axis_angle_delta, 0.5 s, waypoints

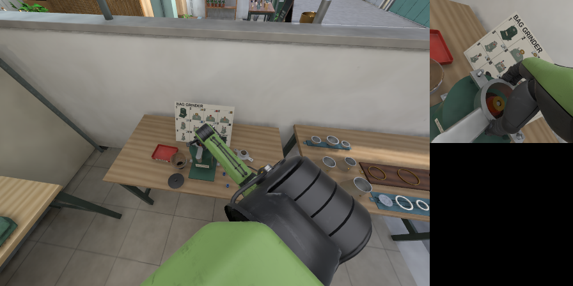R 529 -307 240, -3 -9 -100, 94 -34 0, 74, tips 16 3 124, 24 93 126, 6 93 125, -10 42 57. Base. Head -40 53. Camera 107 -47 893, 46 -39 -80, -64 -77 0

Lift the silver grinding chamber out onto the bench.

position: -2.8 -0.2 4.0; rotation: 0.92 -0.31 -0.24 1.3; gripper: 6.0; thumb: 0.4 5.7 -1.6; index: -0.2 -2.9 -0.2; middle: 0.0 -2.7 -0.6; ring: 0.0 0.0 0.0
base: 0.0 0.0 0.0
head: 0.2 0.0
